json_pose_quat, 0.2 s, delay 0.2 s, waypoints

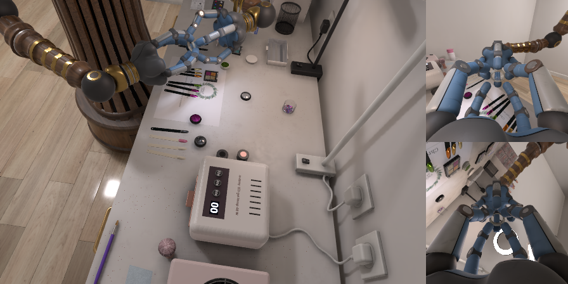R 574 21 914, 0 100 1, 0 -1 100, 32, tips 0 -25 179, 26 0 179, 0 27 179, -26 0 179. L 575 48 916, 0 -100 0, -71 0 71, 49, tips 0 35 179, 35 0 179, 0 -34 179, -34 0 179. Camera 1131 -360 1442, -40 38 -84, 61 79 7
{"right": {"position": [0.574, 0.021, 0.914], "rotation": [0.000, -0.001, 0.705, 0.709], "gripper": 0.032, "thumb": [0.000, -0.025, 0.179], "index": [0.026, 0.000, 0.179], "middle": [0.000, 0.027, 0.179], "ring": [-0.026, 0.000, 0.179]}, "left": {"position": [0.575, 0.048, 0.916], "rotation": [0.653, 0.654, -0.270, 0.271], "gripper": 0.049, "thumb": [0.000, 0.035, 0.179], "index": [0.035, 0.000, 0.179], "middle": [0.000, -0.034, 0.179], "ring": [-0.034, 0.000, 0.179]}}

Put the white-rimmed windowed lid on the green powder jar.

{"right": {"position": [0.573, 0.021, 0.915], "rotation": [0.002, -0.003, 0.710, 0.704], "gripper": 0.018, "thumb": [0.000, -0.020, 0.176], "index": [0.017, 0.000, 0.175], "middle": [0.000, 0.018, 0.175], "ring": [-0.017, 0.000, 0.175]}, "left": {"position": [0.574, 0.048, 0.915], "gripper": 0.020, "thumb": [0.000, 0.021, 0.179], "index": [0.020, 0.000, 0.179], "middle": [0.000, -0.022, 0.178], "ring": [-0.020, 0.000, 0.179]}}
